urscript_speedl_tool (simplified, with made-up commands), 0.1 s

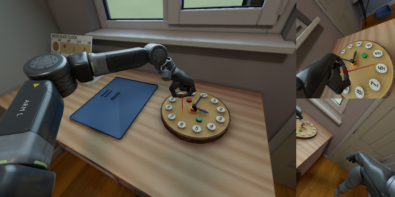R 432 106 -87, 0 100 1, 47 -1 88, 96, tips 15 -12 123, 21 106 124, 4 106 125, -13 107 122, -28 104 102. L 109 377 437, 0 100 0, -99 0 -11, 3, tips 17 -34 106, 19 -59 108, 7 -45 63, -10 -42 56, -22 -42 51. Base. Head 29 30. Camera 468, -6 65 76, 100 10 0

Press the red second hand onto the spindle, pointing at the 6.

right: speedl(in_tool([0.000, 0.000, 0.000, 0.00, 0.00, 0.00]), a=5)
right: rq_move(0)
right: set_thumb([0.000, 0.000, 0.000])
right: set_index([0.000, 0.000, 0.000])
right: set_middle([0.000, 0.000, 0.000])
right: set_ring([0.000, 0.000, 0.000])
right: set_little([0.000, 0.000, 0.000])
left: speedl(in_tool([0.040, -0.121, 0.014, -0.07, -0.01, 1.26]), a=5)
left: rq_move(255)
left: set_thumb([0.000, 0.000, 0.000])
left: set_index([0.000, 0.000, 0.000])
left: set_middle([0.000, 0.000, 0.000])
left: set_ring([0.000, 0.000, 0.000])
left: set_little([0.000, 0.000, 0.000])
set_base([0.000, 0.000, 0.00])
set_head([0.00, 0.00])
